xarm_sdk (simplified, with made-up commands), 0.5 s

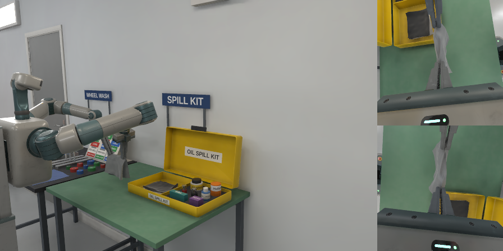R 586 -42 218, 12 26 -96, 99 -3 11, 4. L 586 94 218, 11 -41 -90, -99 -5 -10, 4. Base. Camera -503 -1559 697, 73 66 -16, 67 -74 -1
right.set_servo_cartesian([585.9, -42.2, 217.8, 173.2, -15.4, 90.2])
right.set_gripper_position(23)
left.set_servo_cartesian([585.9, 93.9, 218.4, -173.6, -24.7, -89.7])
left.set_gripper_position(29)
base.move(0.0, 0.0, 0.0)

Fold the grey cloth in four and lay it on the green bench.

right.set_servo_cartesian([649.5, -122.1, 234.8, 170.0, -14.9, 90.1])
right.set_gripper_position(0)
left.set_servo_cartesian([649.6, 15.0, 235.0, -170.3, -24.9, -89.8])
left.set_gripper_position(42)
